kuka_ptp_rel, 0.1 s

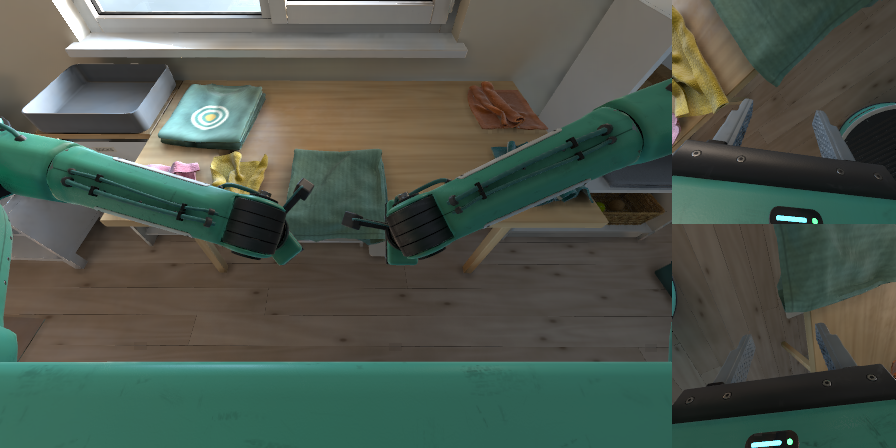R joints 101 31 -122 136 49 -76 25, 454 -114 860, 49 0 -87, 87 0 49, 71. L joints 87 36 -107 136 46 -86 55, 453 110 862, 49 0 -87, -68 -63 -38, 70. Torso joints 582. Base. Head 0 54. Camera 128 0 1363, 58 0 -81, 0 -100 0

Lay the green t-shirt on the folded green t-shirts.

R: PTP_REL {A1 -0.62, A2 -0.28, A3 -0.49, A4 0.21, A5 -2.35, A6 -0.96, A7 1.10}
R: GRIP(73.9)
L: PTP_REL {A1 -0.27, A2 -0.44, A3 -0.89, A4 0.15, A5 -2.19, A6 -0.66, A7 0.07}
L: GRIP(73.0)
